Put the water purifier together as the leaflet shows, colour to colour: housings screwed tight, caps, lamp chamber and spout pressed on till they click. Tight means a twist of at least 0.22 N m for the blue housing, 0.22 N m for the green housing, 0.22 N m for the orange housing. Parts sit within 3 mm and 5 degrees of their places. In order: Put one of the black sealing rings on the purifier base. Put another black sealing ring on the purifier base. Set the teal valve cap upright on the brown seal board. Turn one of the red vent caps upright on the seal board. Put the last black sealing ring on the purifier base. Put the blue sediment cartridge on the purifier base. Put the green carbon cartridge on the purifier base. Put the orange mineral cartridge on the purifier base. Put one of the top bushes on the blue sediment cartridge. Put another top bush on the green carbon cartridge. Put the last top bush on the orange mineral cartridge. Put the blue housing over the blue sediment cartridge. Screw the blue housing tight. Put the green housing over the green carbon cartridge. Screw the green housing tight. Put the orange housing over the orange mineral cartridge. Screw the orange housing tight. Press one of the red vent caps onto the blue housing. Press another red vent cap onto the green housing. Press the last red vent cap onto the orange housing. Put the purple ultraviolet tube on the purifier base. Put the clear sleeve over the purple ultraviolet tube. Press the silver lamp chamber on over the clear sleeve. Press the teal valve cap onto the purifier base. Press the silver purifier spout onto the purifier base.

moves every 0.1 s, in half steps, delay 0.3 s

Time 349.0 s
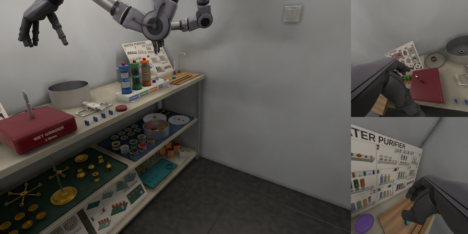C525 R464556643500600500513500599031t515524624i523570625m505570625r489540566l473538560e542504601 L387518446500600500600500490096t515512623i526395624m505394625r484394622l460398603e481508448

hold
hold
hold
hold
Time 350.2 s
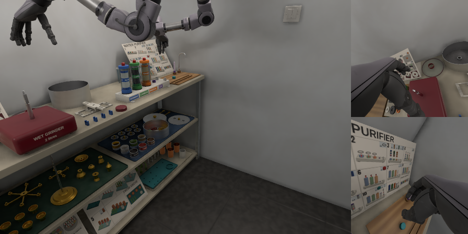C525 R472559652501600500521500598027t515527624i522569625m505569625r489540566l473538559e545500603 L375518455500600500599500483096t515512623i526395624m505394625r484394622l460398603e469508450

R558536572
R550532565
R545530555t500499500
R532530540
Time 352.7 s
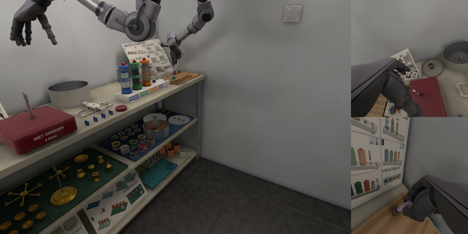C525 R493584680500600500521500598013t515532624i522561625m505560625r489540566l473538559e544496609 L375518455500600500599500483096t515512623i526395624m505394625r484394622l460398603e469508450

Rt500501500i500499500m500499500
Rt500505498i500498499m500498498r500500499l500500499
Rt501511496i500497498m500497497r500500497l500500497
Rt501513496i500495498m500495497
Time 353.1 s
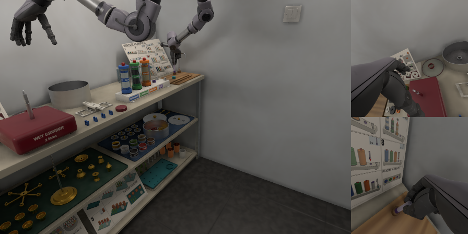C525 R493584680500600500521500598007t515534625i521557626m505555626r489540566l473538559e544496609 L375518455500600500599500483096t515512623i526395624m505394625r484394622l460398603e469508450

R500498500r500500497
R500496500i499494498m500494498r500500497l500500498
R500492500l500500498
R500488500r500500497l500500498
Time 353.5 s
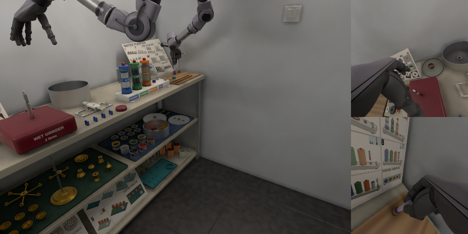C525 R493584680500600500521500598005t515536624i521557625m505556625r489540563l473538557e544496609 L375518455500600500599500483096t515512623i526395624m505394625r484394622l460398603e469508450

R502480500r500501497l500500498
R500470500
R500466502r500501498l500501498
R500468500
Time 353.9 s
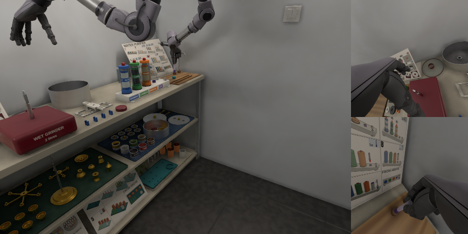C525 R493582680500600500521500598005t515536624i521557625m505555625r489540560l473538555e545495610 L375518455500600500599500483096t515512623i526395624m505394625r484394622l460398603e469508450

R500480500r500501498l500501498
hold
R500500500
Rr500501499l500501499
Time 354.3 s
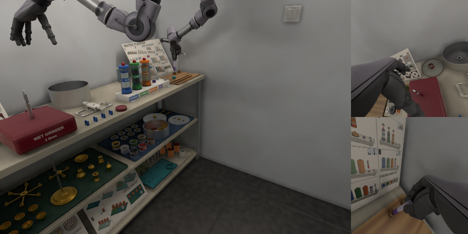C525 R494575680500600500521500598005t515536624i521557625m505555625r488541557l473539552e550491613 L375518455500600500599500483096t515512623i526395624m505394625r484394622l460398603e469508450

hold
hold
hold
R502500502
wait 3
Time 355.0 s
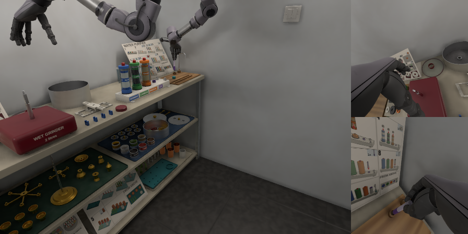C525 R493575680500600500521500598005t515536624i521557625m505555625r488543555l472540551e550490614 L375518455500600500599500483096t515512623i526395624m505394625r484394622l460398603e469508450

R491492477500492500500
R481486453500484500500
R472488428500478500500
R463490410500472500500
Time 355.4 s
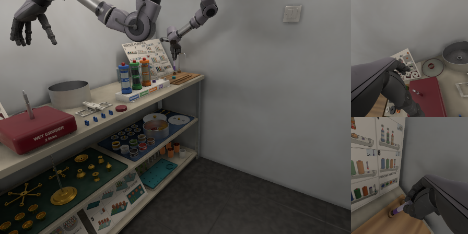C525 R494575680500600500521500598005t515536624i521557625m505555625r488543555l472540551e550490614 L375518455500600500599500483096t515512623i526395624m505394625r484394622l460398603e469508450

R460492401500470500500
R458492397500468500500
R458492397498468502500
R458492395498466502500
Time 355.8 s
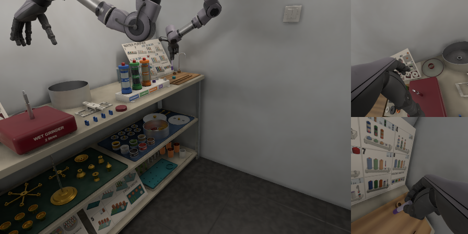C525 R488572667500600501506499600005t515536624i521557625m505555625r488543555l472540551e556490610 L375518455500600500599500483096t515512623i526395624m505394625r484394622l460398603e469508450

R458492397498466500500
R458494395500468500500
R458494397500468500500
R458494395498466500500
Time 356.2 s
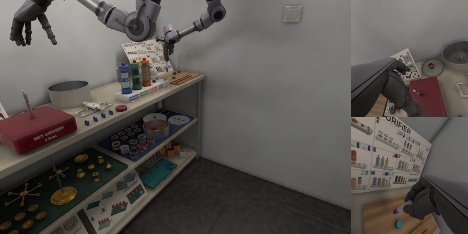C525 R480571645500600501483499598005t515536624i521557625m505555625r488543555l472540551e560497598 L375518455500600500599500483096t515512623i526395624m505394625r484394622l460398603e469508450

R458494395498466502500
R458496395498468502500
R460498399500470500500
R463500414500472500500
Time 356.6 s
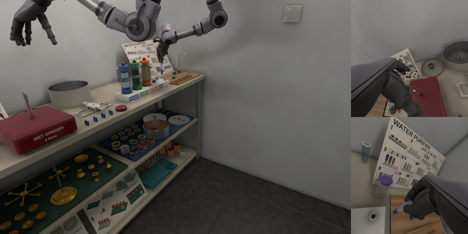C525 R471569623500600501460500592005t515536624i521557625m505555625r488543555l472540551e559505580 L375518455500600500599500483096t515512623i526395624m505394625r484394622l460398603e469508450

R472508434498478502500
R483514455498484502500
R493510480
hold
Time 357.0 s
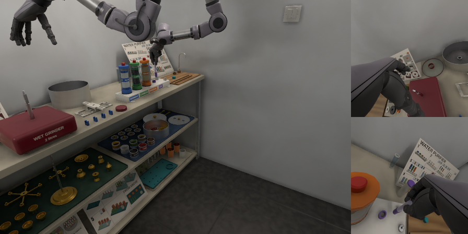C525 R463568603500600501441499581005t515536624i521557625m505555625r488543555l472540551e555509558 L375518455500600500599500483096t515512623i526395624m505394625r484394622l460398603e469508451

hold
hold
R500502500
R500506502
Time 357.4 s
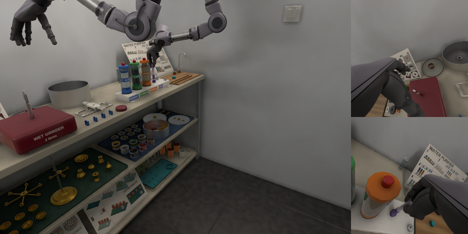C525 R460570597499600500435500576005t515536624i521557625m505555625r488543555l472540551e553510553 L375518455500600500599500483096t515512623i526395624m505394625r484394622l460398603e469508451

R502508502
R502508502
R500508500
hold
